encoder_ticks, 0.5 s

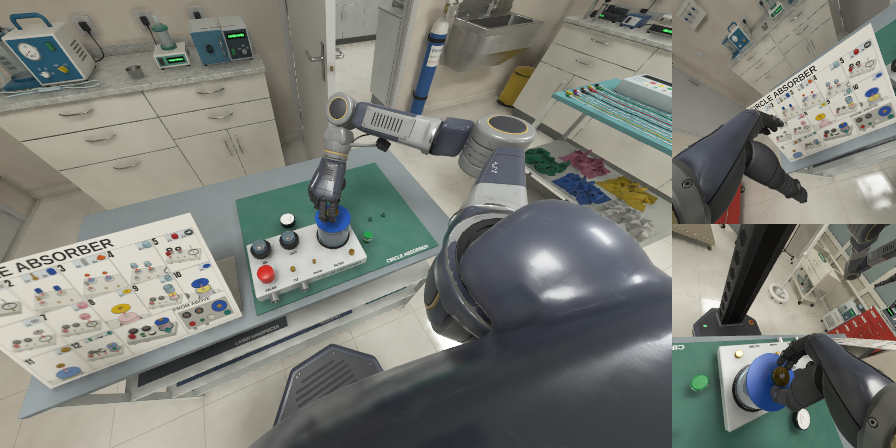R joints 51 87 -91 79 124 -95 -101, 427 -221 164, 0 1 -100, -64 77 0, 32, tips 15 23 124, 24 71 125, 6 71 125, -10 40 66, -21 39 59. L joints -91 -67 146 124 83 -114 16, 319 370 309, 0 0 -100, -100 0 0, 96, tips 15 12 123, 21 -106 124, 4 -106 125, -13 -107 122, -28 -104 102. Torso joints 554. Base. Head -30 54. Camera 96 -37 626, 51 -30 -81, -50 -86 0
2633,3042,1008,2947,3460,965,900,32,15,23,124,24,71,125,6,71,125,-10,40,66,-21,39,59,1013,1283,3712,3458,2994,751,2234,96,15,12,123,21,-106,124,4,-106,125,-13,-107,122,-28,-104,102,554,0,0,2048,1704,2661

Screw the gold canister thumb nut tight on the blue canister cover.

2663,3034,1012,2972,3454,1010,976,32,15,23,124,24,71,125,6,71,125,-10,40,66,-21,39,59,1014,1290,3708,3459,2987,753,2228,96,15,12,123,21,-106,124,4,-106,125,-13,-107,122,-28,-104,102,557,0,0,2048,1704,2661
